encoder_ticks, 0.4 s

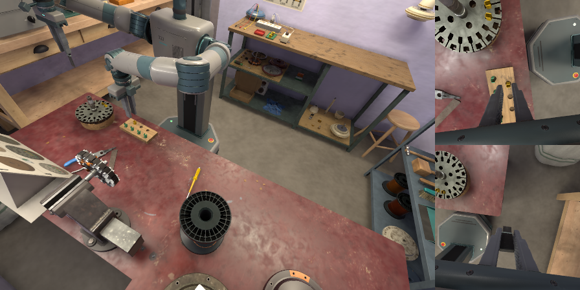R joints 114 74 -84 124 -67 110 -126, 416 -409 229, 0 -1 -100, 0 -100 1, 25. L joints 107 18 -102 118 -79 77 6, 468 9 84, 0 0 -100, -100 1 0, 20. Torso joints 544. Base. Camera 961 637 747, -62 -22 -75, -46 88 13
3350,2889,1088,3457,1280,3300,613,25,3261,2255,892,3389,1149,2924,2117,20,544,0,0,2048

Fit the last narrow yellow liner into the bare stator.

3350,2889,1088,3457,1280,3300,614,16,3247,2259,880,3397,1130,2918,2122,20,544,0,0,2048
